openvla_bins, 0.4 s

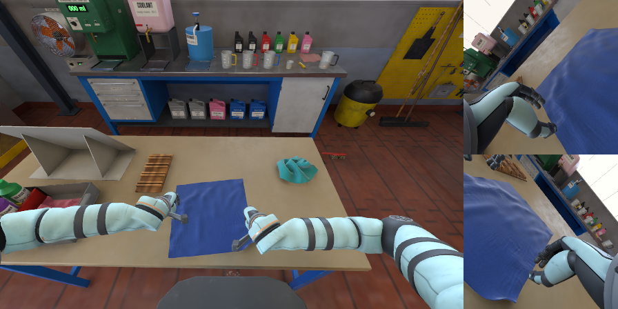R 58 240 605, 0 69 72, -15 -71 68, 16, tips 13 25 104, 17 54 106, 3 55 105. L -200 197 626, 0 69 72, 10 72 -69, 39, tips 13 -13 104, 18 -65 106, 4 -65 106. Base. Head 0 45. Camera 1504, 0 -69 -72

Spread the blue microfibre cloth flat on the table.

131 146 134 128 126 126 7 129 138 125 128 122 126 128 125 127 128 128 128 128 128 128 125 128 128 128 128 128 128 128 128 128 128 128 128 128 128
